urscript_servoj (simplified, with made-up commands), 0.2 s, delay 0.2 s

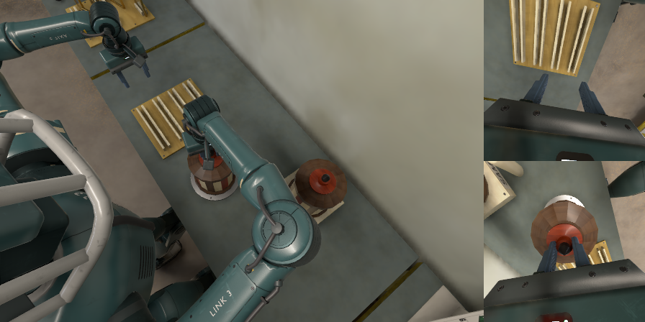R joints 108 -7 -106 87 -71 73 13, 370 116 194, 0 0 -100, -97 26 0, 29. L joints 76 97 -75 116 -88 91 -72, 322 463 200, 0 0 -100, -100 1 0, 61. Torso joints 340. Base. Camera 256 -169 871, 24 30 -93, 81 -58 2
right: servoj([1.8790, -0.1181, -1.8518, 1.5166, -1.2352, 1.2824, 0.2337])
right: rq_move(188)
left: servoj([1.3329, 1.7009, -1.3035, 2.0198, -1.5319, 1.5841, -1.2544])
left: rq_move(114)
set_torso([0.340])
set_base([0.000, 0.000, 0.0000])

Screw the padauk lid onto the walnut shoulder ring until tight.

right: servoj([1.9451, -0.1515, -1.9530, 1.5135, -1.1439, 1.1828, 1.0365])
right: rq_move(255)
left: servoj([1.3343, 1.6964, -1.3014, 2.0138, -1.5304, 1.5890, -1.2560])
set_torso([0.339])
